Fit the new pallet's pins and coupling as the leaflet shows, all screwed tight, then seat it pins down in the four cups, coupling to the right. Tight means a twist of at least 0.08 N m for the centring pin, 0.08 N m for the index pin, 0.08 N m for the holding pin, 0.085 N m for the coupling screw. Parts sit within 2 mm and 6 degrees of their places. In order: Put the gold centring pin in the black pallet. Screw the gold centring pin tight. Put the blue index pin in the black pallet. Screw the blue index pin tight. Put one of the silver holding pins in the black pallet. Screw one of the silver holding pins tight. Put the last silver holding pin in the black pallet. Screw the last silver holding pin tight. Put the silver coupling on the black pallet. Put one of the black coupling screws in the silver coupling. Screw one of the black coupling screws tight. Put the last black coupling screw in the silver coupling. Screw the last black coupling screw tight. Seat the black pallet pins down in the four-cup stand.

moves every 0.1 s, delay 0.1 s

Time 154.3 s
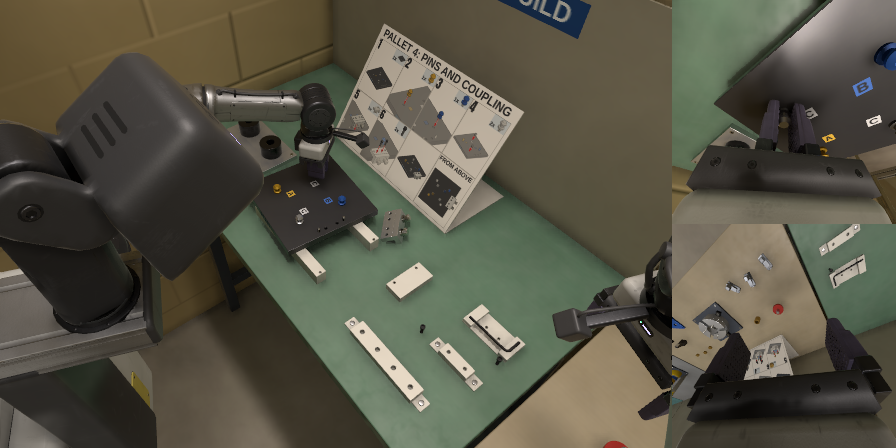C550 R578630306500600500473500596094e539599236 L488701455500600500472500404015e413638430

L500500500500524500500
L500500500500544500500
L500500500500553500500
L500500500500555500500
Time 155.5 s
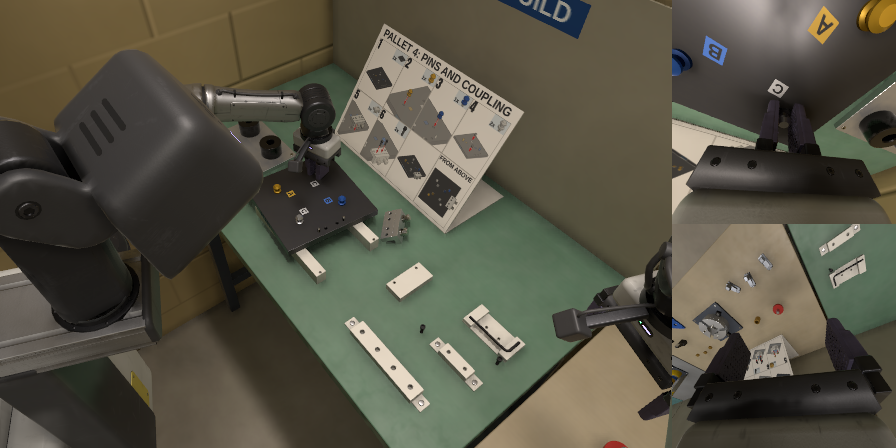C550 R578630306500600500473500596094e539598236 L488701455500600500425500566015e412638430

L500500500500556500500
L500500499500556500500
L500500499500556500500
L500500499500555500500e502497501
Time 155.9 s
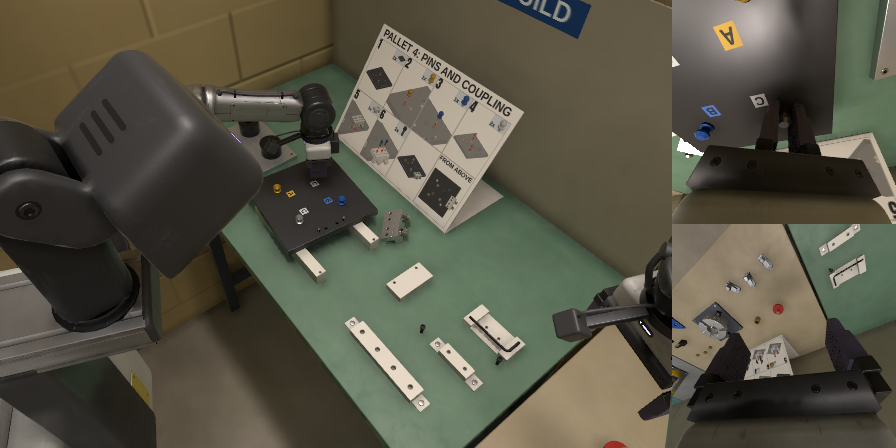C550 R578630306500600500473500596094e539598236 L488701455500600500510500600015e412638430

L500500500500555500500
L500500499500556500500
L500500499500556500500
L500500499500556500500
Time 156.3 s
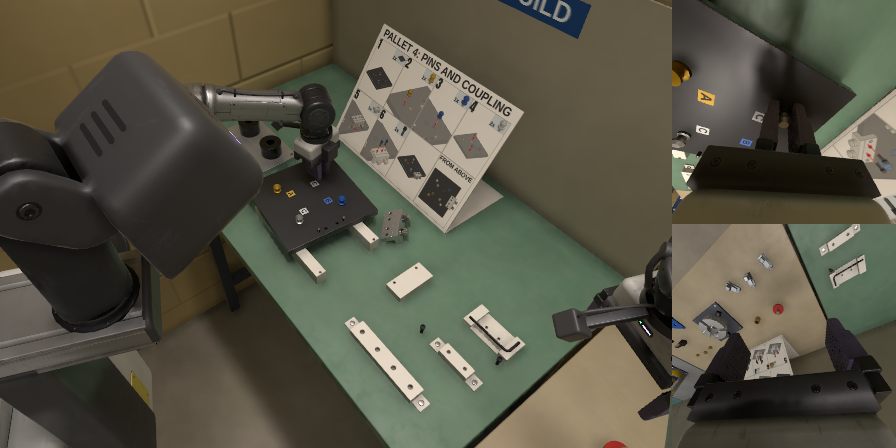C550 R578630306500600500473500596094e539599236 L488701455500600500573500568015e413638430

L500500499500556500500
L500500499500556500500
L500500499500555500500
L500500499500555500500
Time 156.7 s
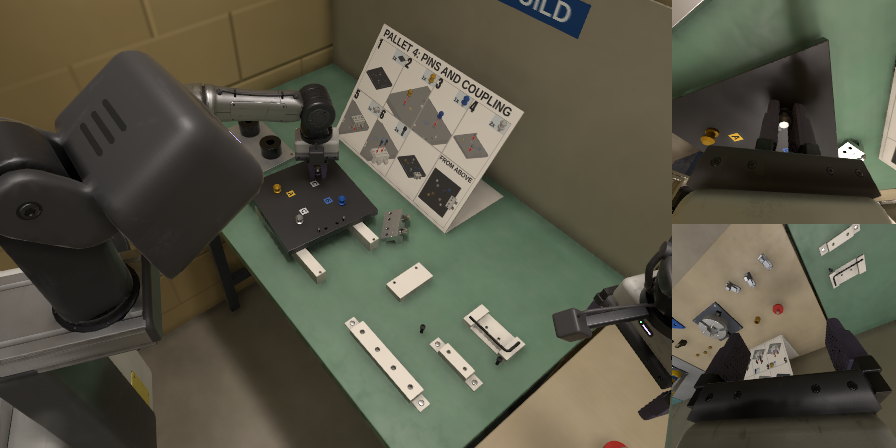C550 R578630306500600500473500596094e539598236 L488701455500600500600500491015e412638430

L500500499500556500500
L500500499500552500500
L500500500500533500500
hold
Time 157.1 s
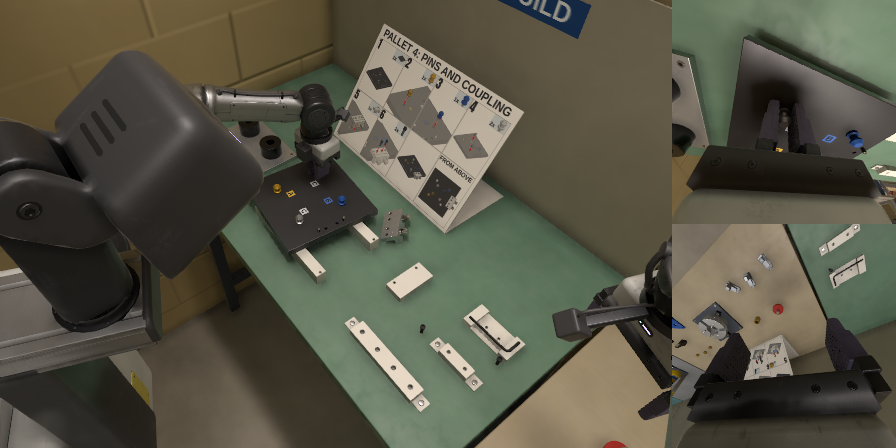C550 R578630306500600500473500596094e539598236 L488701455500600500557500418015e413638430

hold
L500500500500500500500
hold
L500500500500500500510
L500500500500500500508
hold
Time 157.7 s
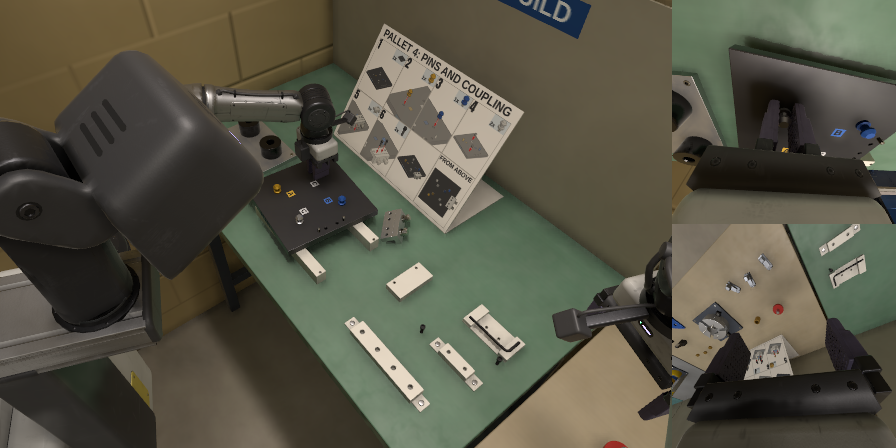C550 R578630306500600500473500596094e539599236 L488701455500600500553500415016e413638430

hold
L500500500500496500500
L500500500500477500500
L500500500500456500500e502497501
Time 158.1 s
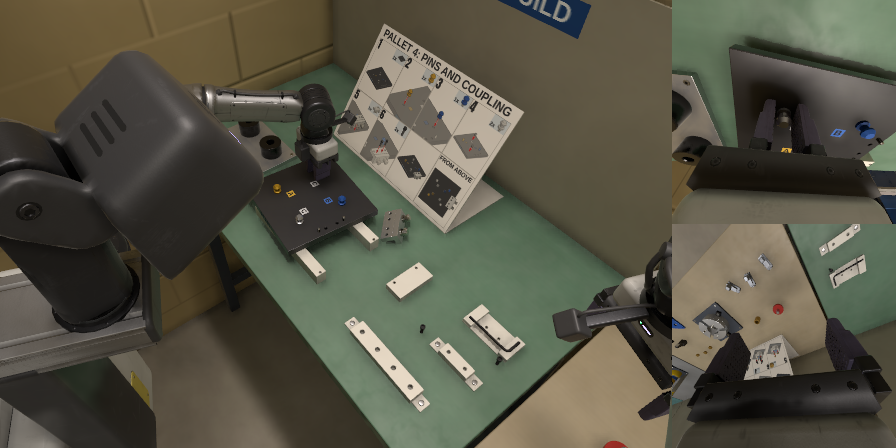C550 R578630306500600500473500596094e539599236 L488701455500600500559500419023e412638430

L500500500500446500500
L500499500500444500500
L500500499500444500500
L500500499500445500500
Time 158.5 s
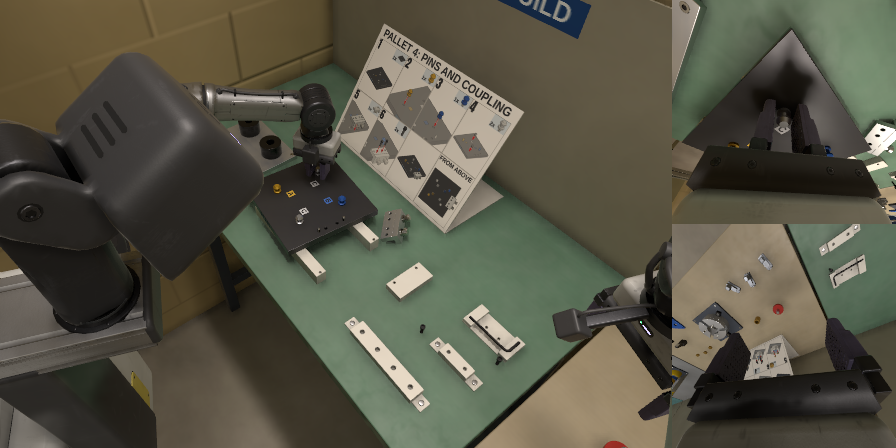C550 R578630306500600500473500596094e539599236 L488701455500600500599500485023e413637430

L500500500500445500500
L500500500500444500500
L500500500500444500500
L500500500500445500500
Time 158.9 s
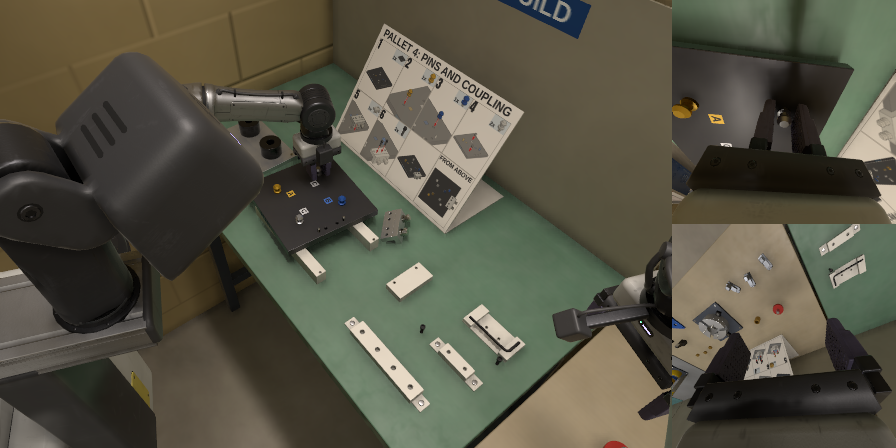C550 R578630306500600500473500596094e539599236 L488701455500600500577500563023e412638430

L500500500500445500500
L500500500499444500500
L500500500499444500500
L500500500500444500500
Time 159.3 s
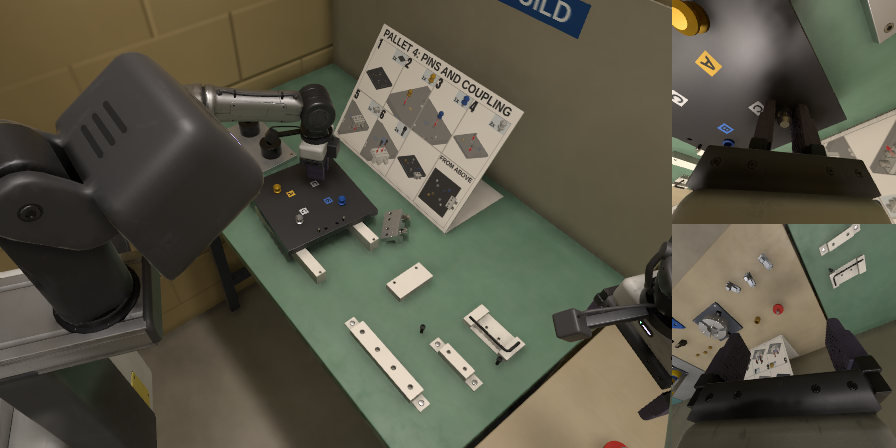C550 R578630306500600500473500596094e539599236 L488701455500600500515500599023e412638430

L500500500500444500500e502497501
L500500500500445500500
L500499501500445500500
L500500500500444500500
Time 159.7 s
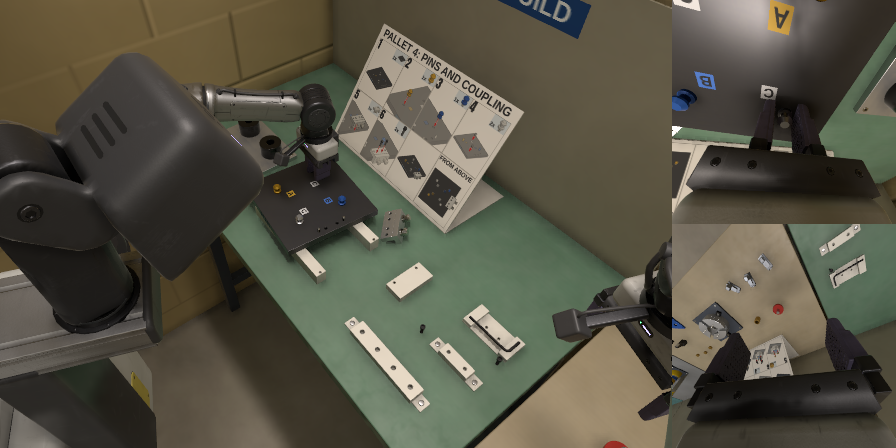C550 R578630306500600500473500596094e539599236 L489701455500600500430500571023e413638430

L500500500500444500500
L500500500500444500500
L500500500500444500500
L500500500500445500500
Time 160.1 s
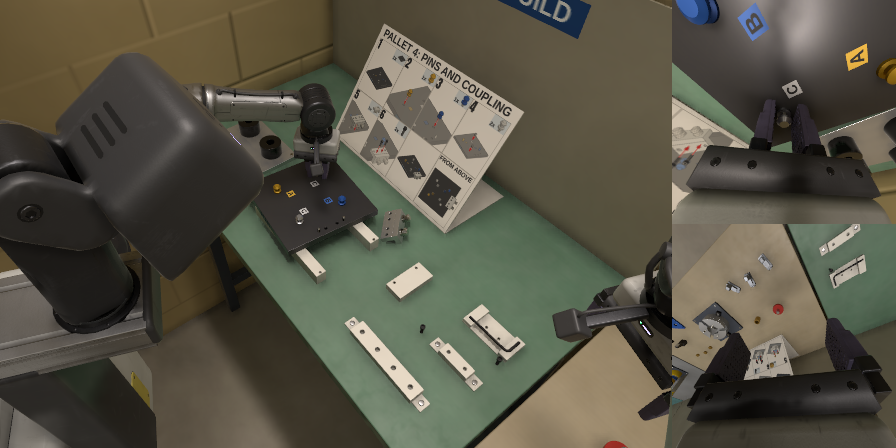C550 R578630306500600500473500596094e539599236 L489701455500600500400500495023e412638430

L500500500500445500500
L500500500500444500500
L500500500500444500500
L500500500500448500500
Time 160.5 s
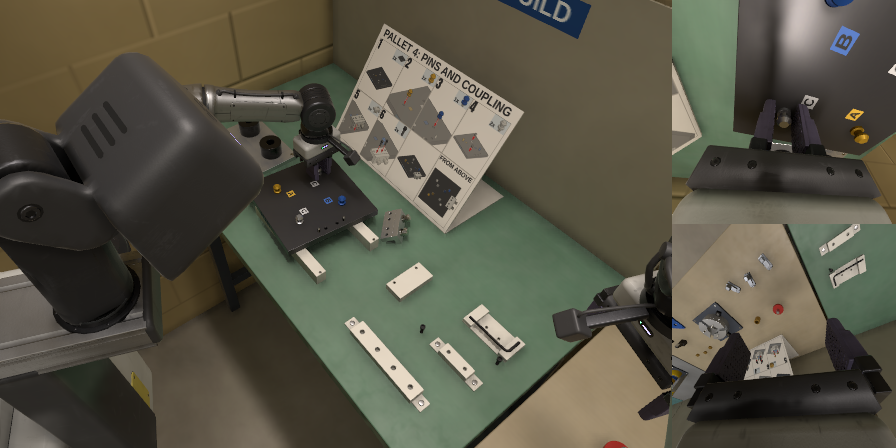C550 R578630306500600500473500596094e539599236 L489701455500600500429500430023e412638430

L500499500500468500500
L500499500500488500500
L500500500
L500500500500500500477
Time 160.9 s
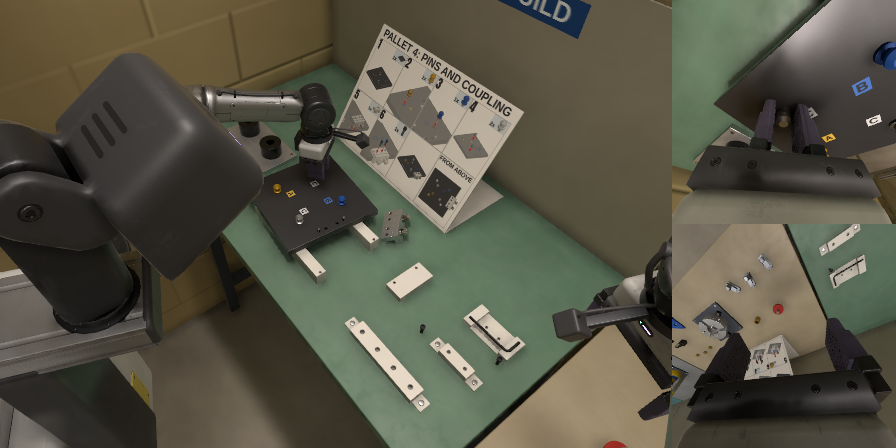C550 R578630306500600500473500596094e539599236 L489701455500600500472500404023e412639430

hold
L500500500
hold
hold
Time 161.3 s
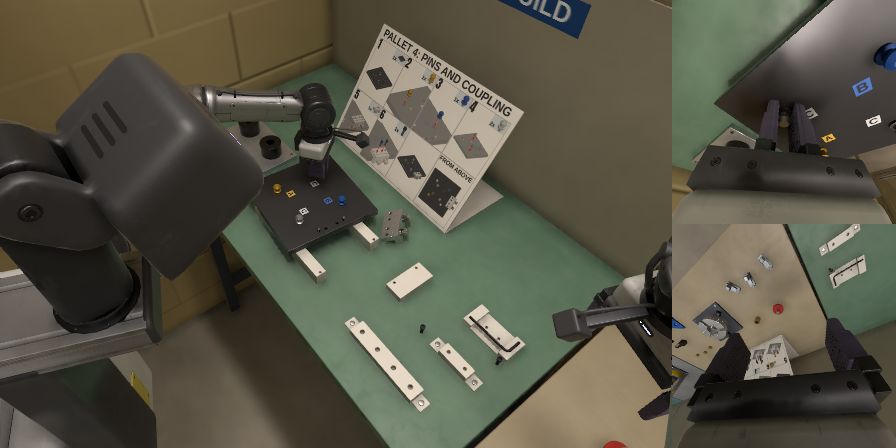C550 R578630306500600500473500596094e539599236 L489701455500600500472500404015e412639430

hold
L500500500500504500500
L500500500500524500500
L500500500500544500500
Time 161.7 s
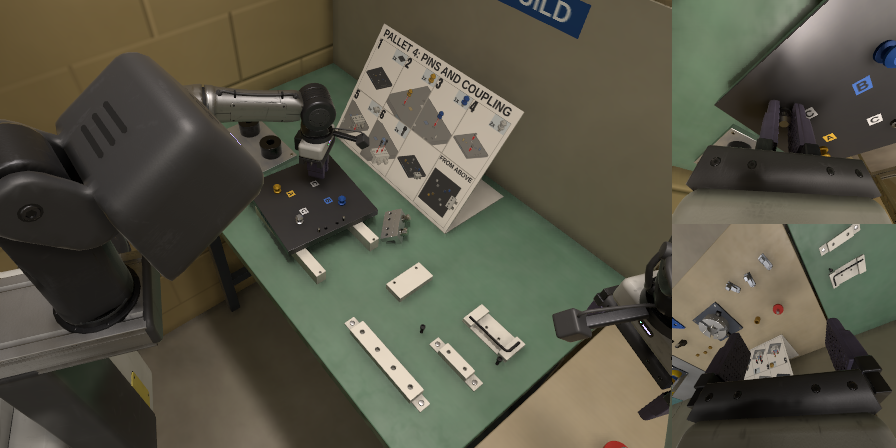C550 R578630306500600500473500596094e539599236 L489701455500600500458500409015e412639430

L500500500500554500500e499496500
L500501500500556500500
L500501500500556500500
L500501500500555500500
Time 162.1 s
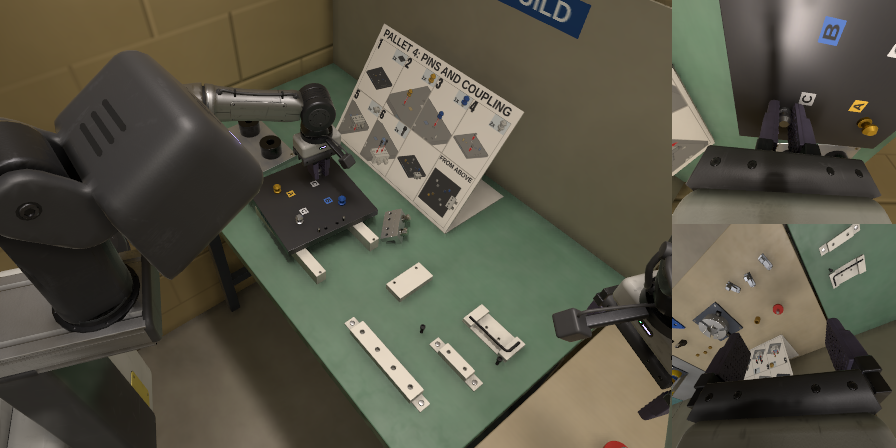C550 R578630306500600500473500596094e539598236 L488701455500600500409500459015e413638430

L500501500500555500500
L500501500500556500500
L500501500500556500500
L500501500500556500500
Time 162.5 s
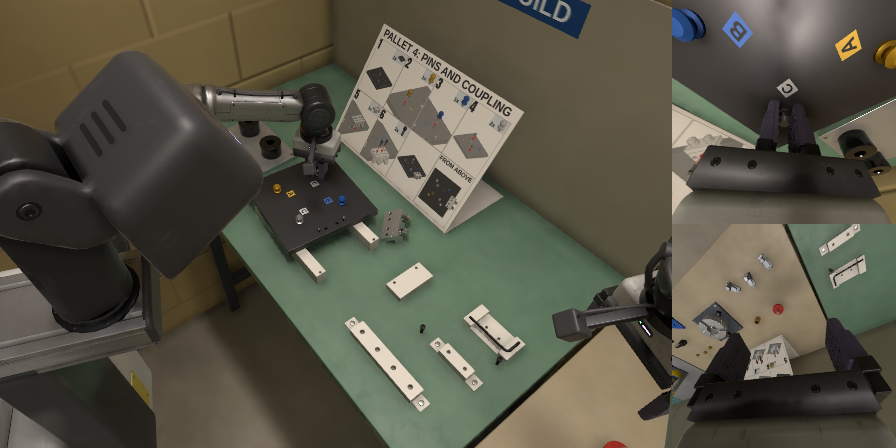C550 R578631306500600500473500596094e539599236 L488701455500600500413500550015e412638430

L500501500500556500500
L500501500500556500500
L500501500500555500500
L500501500500555500500
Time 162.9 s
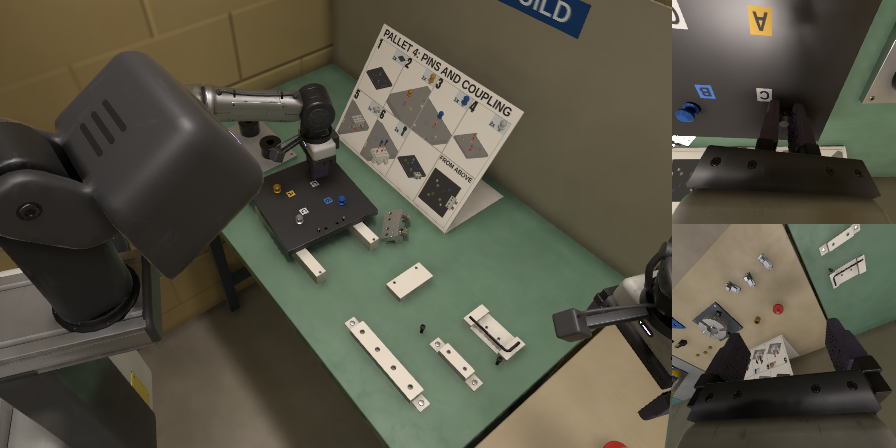C550 R578630306500600500473500596094e539599236 L488701455500600500478500598015e412638430

L500501500500556500500e503497501
L500501499500556500500
L500501499500555500500
L500501499500556500500
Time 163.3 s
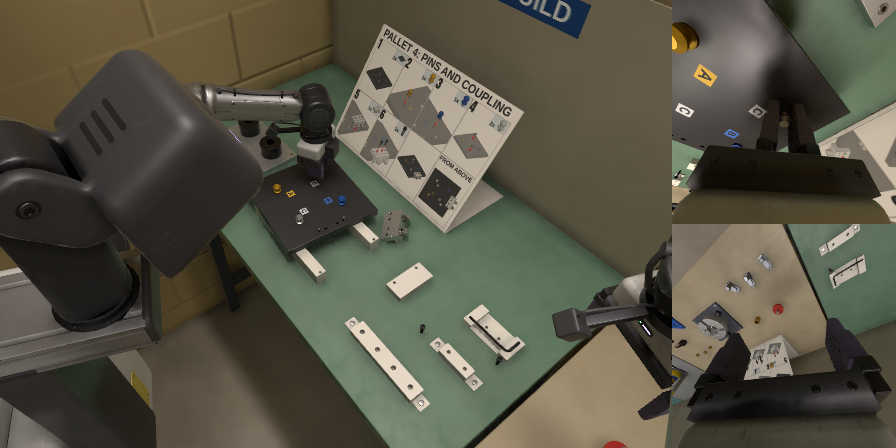C550 R578630306500600500473500596094e539598236 L488701455500600500558500582015e412637430

L500501499500556500500
L500501499500555500500
L500501499500555500500
L500501499500556500500
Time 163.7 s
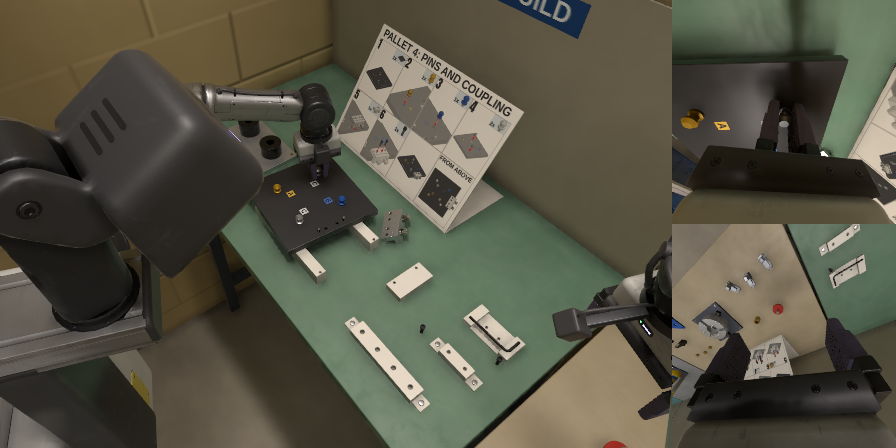C550 R578630306500600500473500596094e539598236 L488701455500600500599500512015e413638430

L500501499500556500500
L500501499500556500500
L500501499500556500500
L500501499500552500500
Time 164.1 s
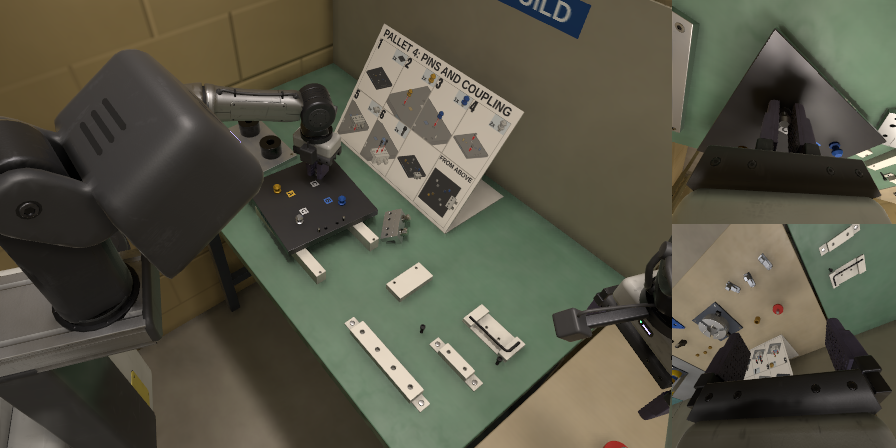C550 R578630306500600500473500596094e539598236 L488701455500600500582500442015e413638430

L500501499500532500500
L500501499500512500500
hold
hold
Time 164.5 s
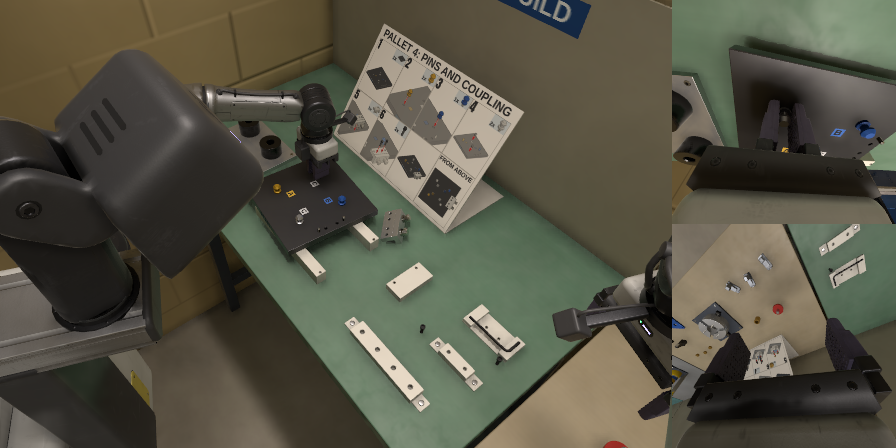C550 R578630306500600500473500596094e539598236 L489701455500600500553500415015e413638430

L500501499500499500510
L500501499500500500508
L500501499500500500500
hold
L500499501500496500500
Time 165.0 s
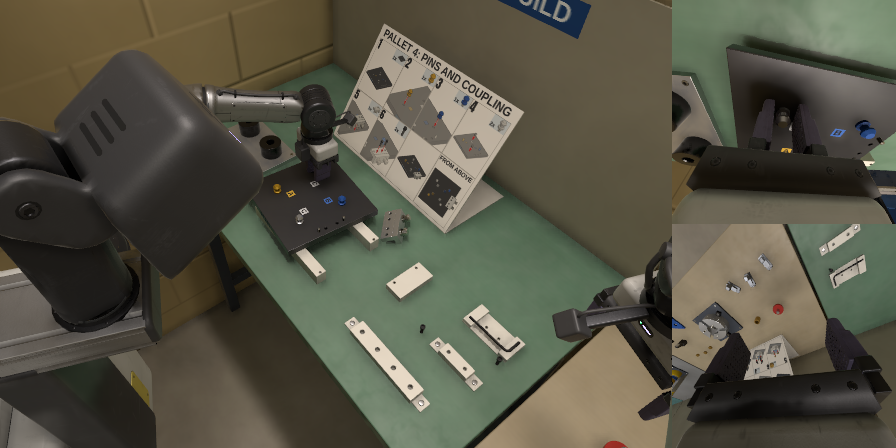C550 R578630306500600500473500596094e539598236 L489702455500600500553500415023e413638430

L500499501500477500500
L500499500500456500500
L500500500500446500500
L500500500500445500500e502497501
